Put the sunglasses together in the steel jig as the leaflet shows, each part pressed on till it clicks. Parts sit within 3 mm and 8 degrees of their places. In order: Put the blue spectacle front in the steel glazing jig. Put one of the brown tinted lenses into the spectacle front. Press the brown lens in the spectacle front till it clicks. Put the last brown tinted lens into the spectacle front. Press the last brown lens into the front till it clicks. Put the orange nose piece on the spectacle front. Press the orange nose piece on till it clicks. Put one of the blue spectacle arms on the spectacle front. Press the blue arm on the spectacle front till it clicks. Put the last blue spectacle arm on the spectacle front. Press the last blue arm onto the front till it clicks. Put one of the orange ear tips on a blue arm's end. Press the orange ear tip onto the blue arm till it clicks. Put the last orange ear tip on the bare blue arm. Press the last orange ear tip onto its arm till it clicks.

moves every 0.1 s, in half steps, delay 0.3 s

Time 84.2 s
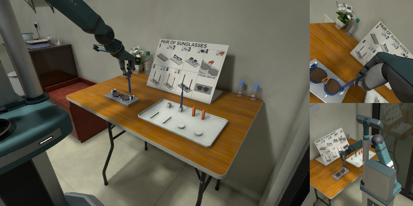C529 R463575460501600503562497579000t515535625i517554626m506545563e403472376

B451500501
B459500501
B467500501
B476500501
B487500500
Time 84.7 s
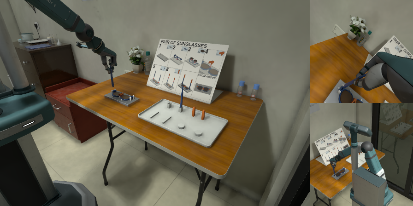C529 R436575482502600503561497579000t515535625i517554626m506545563e375472399

hold
hold
Rt503510497
hold
hold
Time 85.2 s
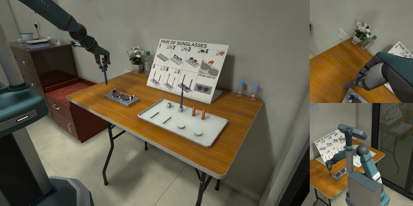C529 R429575487501600503561497579000t515535625i517554626m506545563e370472403

hold
R510500490500502500500
R525500479502506498500
R539500467502510496500
R545500461502510496500
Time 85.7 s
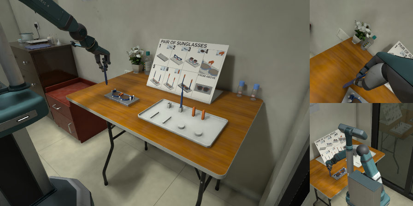C529 R429575487501600503561497579000t517535625i517554626m506545563e370472403

R541500465502510496500
R529500475
R516500487500504498500
hold
R502500496
